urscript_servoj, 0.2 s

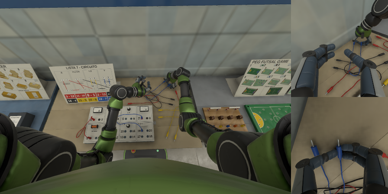R joints 4 22 71 31 -65 128, 649 -208 -1, 1 0 -100, -74 -67 -1, 8, tips 0 -12 128, 12 12 130, -12 12 130. L joints -15 -6 125 44 -79 44, 535 -2 220, 84 -37 -40, -51 -79 -34, 22, tips 0 21 145, 12 -19 146, -12 -19 147. Torso joints 637. Base. Head 0 62. Camera 94 0 825, 47 0 -88, 0 -100 0
servoj([0.0682, 0.3760, 1.2353, 0.5375, -1.1389, 2.2255]) # right
rq_move(240) # right
set_thumb([0.000, -0.012, 0.128]) # right
set_index([0.012, 0.012, 0.130]) # right
set_middle([-0.012, 0.012, 0.130]) # right
servoj([-0.2705, -0.1085, 2.1784, 0.7633, -1.3724, 0.7698]) # left
rq_move(210) # left
set_thumb([0.000, 0.021, 0.145]) # left
set_index([0.012, -0.019, 0.146]) # left
set_middle([-0.012, -0.019, 0.147]) # left
set_torso([0.637])
set_base([0.000, 0.000, 0.0000])
set_head([-0.0003, 1.0822])

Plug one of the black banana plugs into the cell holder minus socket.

servoj([0.0692, 0.3688, 1.2859, 0.5242, -1.1826, 2.2524]) # right
rq_move(255) # right
set_thumb([0.000, -0.008, 0.126]) # right
set_index([0.012, 0.008, 0.129]) # right
set_middle([-0.012, 0.008, 0.129]) # right
servoj([-0.2709, -0.1082, 2.1808, 0.7626, -1.3741, 0.7716]) # left
rq_move(209) # left
set_thumb([0.000, 0.021, 0.146]) # left
set_middle([-0.012, -0.019, 0.146]) # left
set_base([0.000, 0.000, -0.0003])
